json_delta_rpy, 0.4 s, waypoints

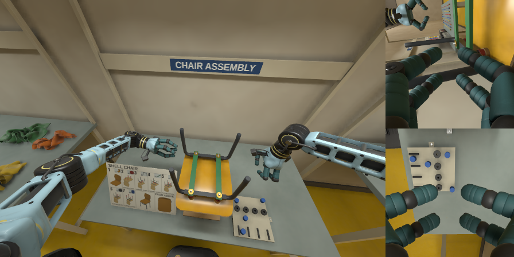R 435 -263 1106, 0 10 -99, 100 -4 0, 21, tips 19 -19 109, 19 18 109, -19 18 109, -19 -19 109. L 513 136 1095, -11 -98 -18, 11 17 -98, 16, tips 19 16 131, 19 -16 131, -19 -16 131, -19 16 131. Base. Camera 136 7 1624, 72 6 -70, 8 -100 0

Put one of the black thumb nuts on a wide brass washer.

{"right": {"grip": 0.86, "thumb": {"thumb_x": 0.0, "thumb_y": -40.3, "thumb_z": 22.8}, "index": {"index_x": 0.0, "index_y": 43.2, "index_z": 23.0}, "middle": {"middle_x": 0.0, "middle_y": 43.2, "middle_z": 23.0}, "ring": {"ring_x": 0.0, "ring_y": -43.0, "ring_z": 23.0}}, "left": {"position": {"x": 0.0, "y": 0.1, "z": 0.0}, "grip": 0.14, "thumb": {"thumb_x": 0.0, "thumb_y": 0.2, "thumb_z": 0.1}, "index": {"index_x": 0.0, "index_y": 0.2, "index_z": 0.5}, "middle": {"middle_x": 0.0, "middle_y": 0.0, "middle_z": 0.1}, "ring": {"ring_x": 0.0, "ring_y": -0.3, "ring_z": 0.2}}, "base": {"forward": 0.1, "left": -0.1, "turn_left": 0.0}}
